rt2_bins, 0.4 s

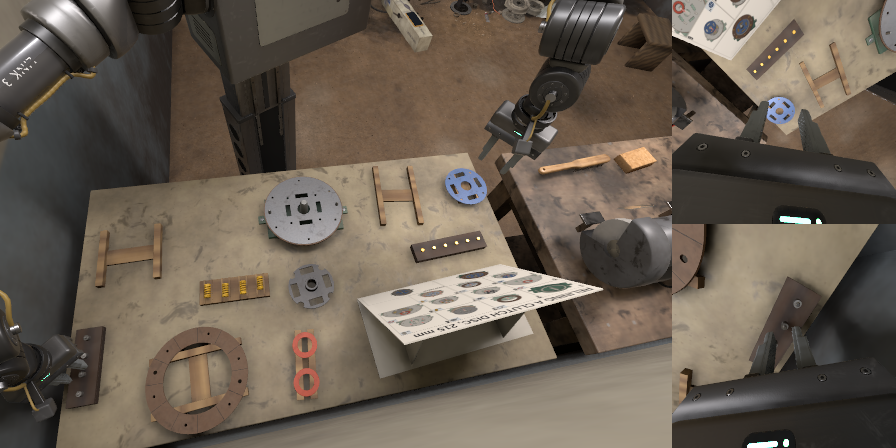R 347 -727 60, -1 0 -100, 22 -97 0, 24. L 550 199 309, 0 0 -100, -97 -22 0, 43. Base. Camera 672 -391 878, -31 34 -89, 61 79 9

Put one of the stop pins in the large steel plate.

0 130 128 122 128 128 128 200 128 128 128 128 128 128 156 128 128 128
